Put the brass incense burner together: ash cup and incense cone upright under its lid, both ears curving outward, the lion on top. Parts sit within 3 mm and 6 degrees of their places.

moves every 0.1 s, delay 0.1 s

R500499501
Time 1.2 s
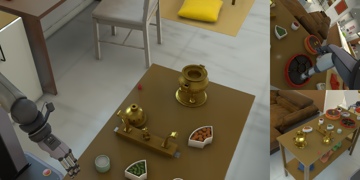C543 R443709392500600500584500445081t513490603i518589604m503590605r489590602e365632438

B501503501
B504509505
B507519511
B511530517
B514539522
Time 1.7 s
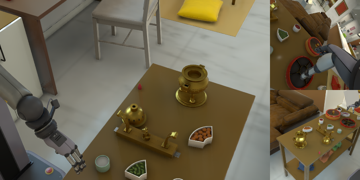C543 R451709399500600500585500447081t513490603i518589604m503590605r489590602e373633443

B517547526
B519554530
B520559533
B522563535
B523566537
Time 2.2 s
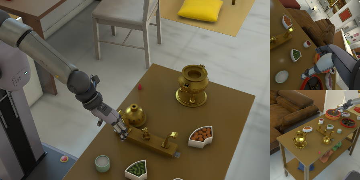C543 R484709432500600500590500457081t513490603i518589604m503590605r489590602e401632467

B523567537
B522566537
B522564536
B521561534
B519555531
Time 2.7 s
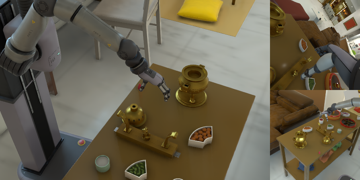C543 R519709476500600500595500469081t513490603i518589604m503590605r489590602e431632499

B517548527
B515540523
B512532518
B508523513
B505513507
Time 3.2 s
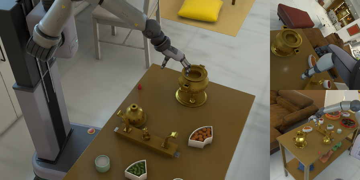C543 R536710504500600500597500477081t513490603i518589604m503590605r489590602e447632519

hold
hold
hold
hold
hold
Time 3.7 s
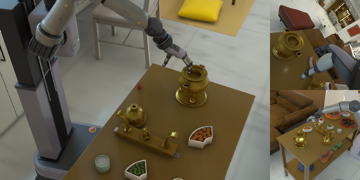C543 R536709504500600500597500477081t513490603i518589604m503590605r489590602e448632520

hold
Rr500499500
Ri501500500r500485501
Ri502500500m501500500r501459492
Rm502500500r502447467
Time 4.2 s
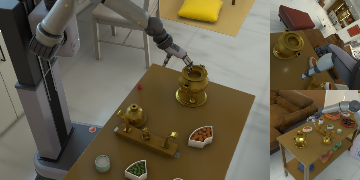C543 R536709505500600500597500477081t513490603i518589604m503590605r490580603e448632520

Rr502463457
Rr502484466
hold
Rr500499494
R499500500t500503501i500495501m500497500r500501496
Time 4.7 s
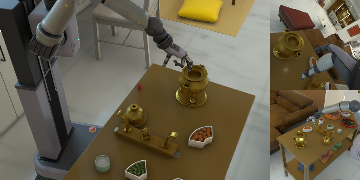C543 R536709505500600500597500477081t513489603i520589604m505590605r492533559e448632520

R494502495500502500500t500511501i500492501m500488500
R487505488500504500500t500511501m500488500
R477510477500508500500t500506500i500495500m500495500
R469514469500512500500t500503500i500496500m500497500
R461519461500516500500t500507501i500495501m500496500r500500499
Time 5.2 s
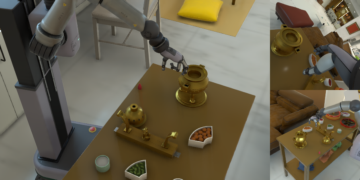C543 R532712499500600500596500471067t513500604i520580605m505579605r492534556e446631520

R456521456500519500500t500501500i500498500m500498500
R454522454500521500500t500507500i500497500m500497500
R453522453499522500500t500498499i500500499m500501500
R453522453499523500500
R453523453499524501500
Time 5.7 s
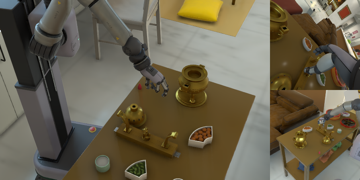C543 R513721480500600500583500445059t513504605i520576605m505576605r492534555e443629518

R454523453500524501500t500498500
R455522453500524501500
R454522453500524500500
R454522454499525500500
R454523454499524500500
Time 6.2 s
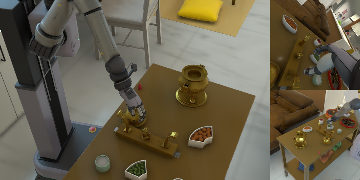C543 R493731459500600501559500419063t513501604i520577605m505577605r492534555e445631514

R454523454499524500500
R454524454500522500500
R454526454500522501500
R458528458500519501500
R463530463499517501500
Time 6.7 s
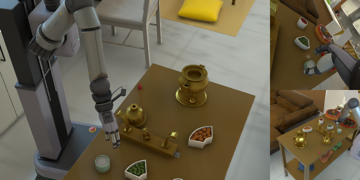C543 R474742439500600501528501404063t513501604i520577605m505577605r492534555e450636501

R473529474499513500500
R483526484499510500500
R492517493
hold
hold
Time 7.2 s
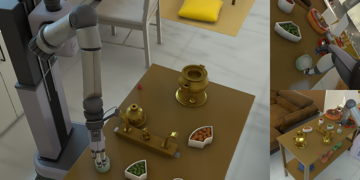C543 R464753429500600500512500401063t513501604i520577605m505577605r492534555e454645489

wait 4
R500498501
hold
hold
hold
R500505502
